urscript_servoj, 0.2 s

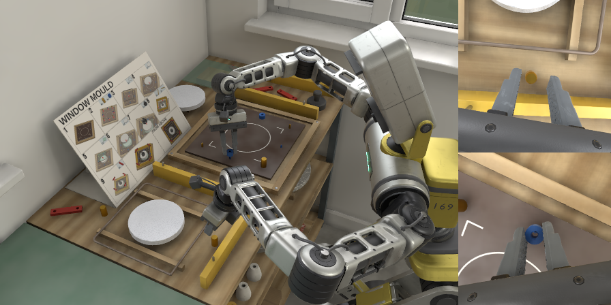R joints 103 41 -99 82 -62 84 -70, 494 -169 833, -11 32 -94, 95 31 0, 21. L joints 114 46 -105 105 -84 70 32, 490 157 854, 30 -16 -94, -46 -89 1, 33. Torso joints 218. Base. Camera 326 951 1773, 11 -76 -64, -99 -13 -2
servoj([1.7954, 0.7238, -1.7295, 1.4241, -1.0779, 1.4612, -1.2138]) # right
rq_move(207) # right
servoj([1.9858, 0.7994, -1.8395, 1.8412, -1.4646, 1.2273, 0.5596]) # left
rq_move(179) # left
set_torso([0.218])
set_base([0.000, 0.000, 0.0000])

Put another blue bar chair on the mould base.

servoj([1.7905, 0.7252, -1.7309, 1.4313, -1.0813, 1.4539, -1.2105]) # right
rq_move(255) # right
servoj([1.9684, 0.8033, -1.8536, 1.8618, -1.5020, 1.2079, 0.5787]) # left
set_base([0.000, 0.000, -0.0003])
